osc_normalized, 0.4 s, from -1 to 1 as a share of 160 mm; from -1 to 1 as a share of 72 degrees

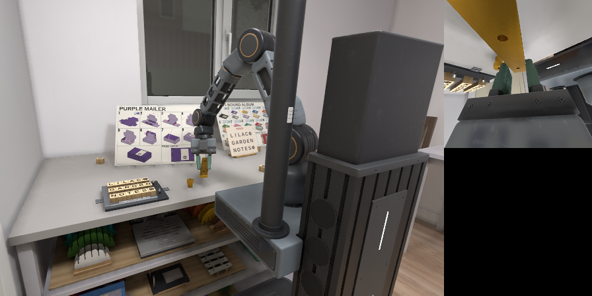R 351 156 809, -36 14 -92, -46 -89 5, 29. Base. Camera -454 525 1119, 85 -47 -26, -48 -88 3

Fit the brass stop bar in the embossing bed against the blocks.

[-0.111, 0.665, 0.046, 0.035, 0.067, 0.226, 0.57, 0.000, 0.000, 0.000]
